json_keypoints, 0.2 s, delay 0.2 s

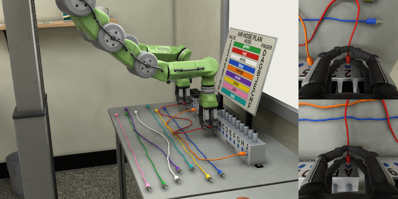R 597 -59 848, 0 0 -100, 1 100 0, 0, tips 19 -7 144, 18 5 143, -18 11 146, -18 -12 146. L 599 305 847, 0 0 -100, 1 100 0, 0, tips 19 7 144, 18 -6 143, -18 -11 145, -18 11 145. Base. Camera 26 -1530 1429, 20 94 -28, 97 -22 -4
{"right": {"points": [596.9, -59.0, 968.1, 596.7, -69.2, 848.1, 596.8, -49.2, 848.1], "thumb": [18.7, -7.2, 144.2], "index": [18.4, 5.4, 143.3], "middle": [-18.4, 10.8, 145.7], "ring": [-18.4, -11.8, 145.7]}, "left": {"points": [599.8, 304.3, 967.3, 599.5, 314.7, 847.3, 599.4, 294.7, 847.3], "thumb": [18.9, 7.0, 144.0], "index": [18.4, -5.5, 143.5], "middle": [-18.4, -11.2, 145.4], "ring": [-18.4, 11.4, 145.3]}, "base": [0.0, 0.0, 0.000]}

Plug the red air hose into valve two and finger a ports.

{"right": {"points": [610.8, -59.5, 970.0, 611.3, -69.6, 850.0, 611.4, -49.6, 850.0], "thumb": [18.6, 9.3, 135.2], "index": [18.4, -17.1, 130.1], "middle": [-18.4, -18.7, 128.2], "ring": [-18.4, 19.2, 128.5]}, "left": {"points": [613.8, 304.9, 969.2, 614.1, 315.5, 849.3, 613.9, 295.5, 849.2], "thumb": [18.8, -9.0, 134.9], "index": [18.4, 17.2, 129.5], "middle": [-18.4, 18.7, 128.4], "ring": [-18.4, -17.8, 128.2]}}
